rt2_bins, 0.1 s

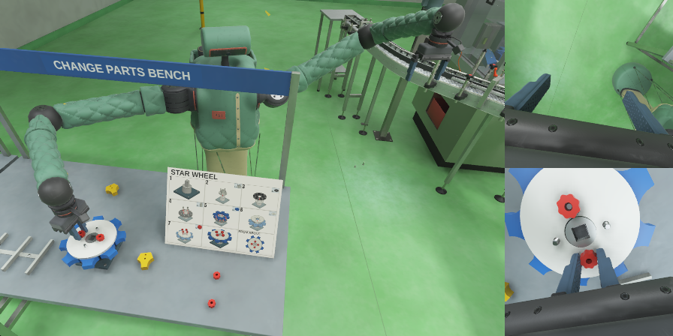R 702 -557 114, 0 0 -100, 92 -39 0, 24. L 419 737 515, 0 0 -100, 0 -100 0, 110. Base. Camera 1390 -73 970, -74 12 -66, 14 99 3

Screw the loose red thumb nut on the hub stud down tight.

0 128 128 128 128 128 85 255 128 128 128 128 128 128 0 128 128 128
